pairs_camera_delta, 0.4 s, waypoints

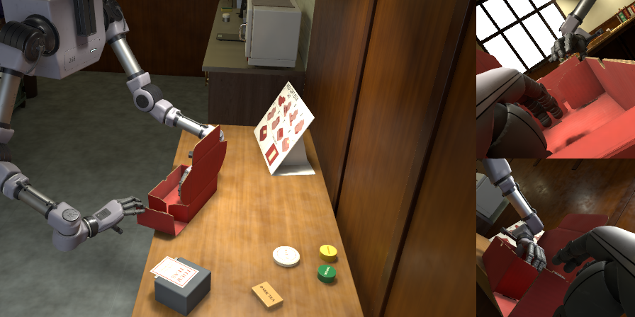R -360 191 1496, 47 32 82, 53 -85 3, 94, tips 15 -7 124, 25 101 126, 5 102 125, -16 102 122, -38 95 107. L -193 131 1700, -29 96 -5, 26 12 96, 50, tips 15 -16 123, 24 -81 125, 5 -80 126, -14 -81 121, -35 -81 109. Base. Camera 1763, 5 -87 -49

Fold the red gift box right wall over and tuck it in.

R: position x=-46 y=+57 z=+40 rotation rx=-7.3 ry=+9.1 rz=+12.1 grip=+2 thumb thumb_x=+1 thumb_y=-5 thumb_z=-1 index index_x=+1 index_y=+5 index_z=-1 middle middle_x=+0 middle_y=+4 middle_z=+0 ring ring_x=+0 ring_y=+4 ring_z=+0 little little_x=-2 little_y=+6 little_z=-3 | L: position x=-7 y=+4 z=+2 rotation rx=-1.6 ry=-0.6 rz=+1.2 grip=+8 thumb thumb_x=-1 thumb_y=+8 thumb_z=+1 index index_x=+0 index_y=+0 index_z=+0 ring ring_x=+0 ring_y=+0 ring_z=+0 little little_x=+0 little_y=+0 little_z=+0 | base forward=+0 left=+0 turn_left=+0.0
